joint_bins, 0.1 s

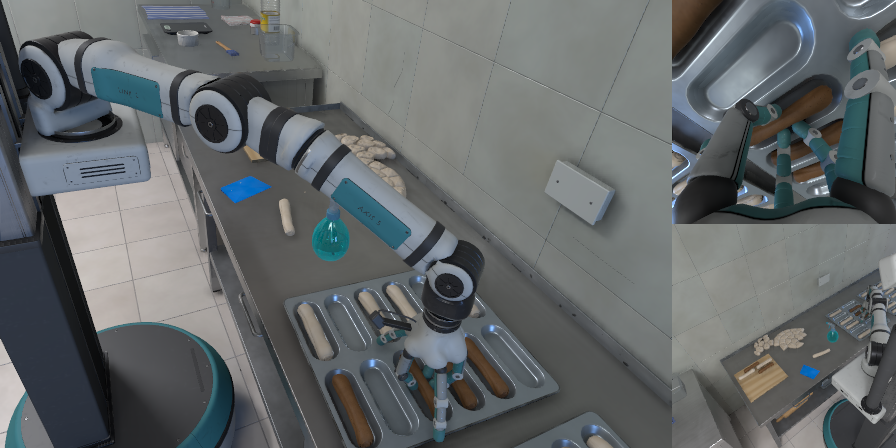R joints 51 82 34 0 64 -48, 528 -573 786, 0 -1 -100, 100 -4 0, 21, tips 0 -18 147, 99 -32 140, 11 15 147, -11 15 146, -99 -32 140. Torso joints 700. Base. Camera 128 -948 1467, 38 72 -58, 91 -41 8

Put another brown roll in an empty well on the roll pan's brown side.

128 128 128 128 128 128 11 128 128 128 128 128 128 128 128 128 128 128 128 128 128 128 128 128 128 128
